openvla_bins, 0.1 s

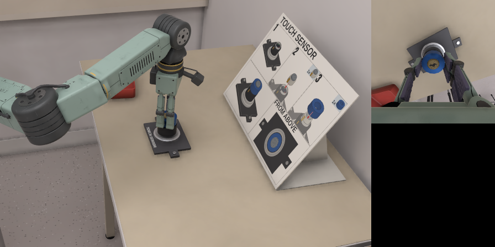R -47 -21 1340, -6 79 61, -17 59 -79, 48. Base. Camera 874, 6 -79 -61

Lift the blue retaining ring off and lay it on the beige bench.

128 128 128 131 93 101 82 128 128 128
